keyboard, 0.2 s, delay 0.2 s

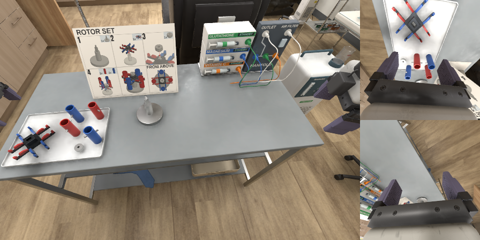R 355 296 232, -1 100 1, -24 1 -97, 94. L -552 393 312, 2 100 7, -5 -7 100, 90. Base. Camera 586, 0 82 57, 100 0 0

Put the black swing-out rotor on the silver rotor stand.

L> a10 f28 s5 k1 e10 j1 x43
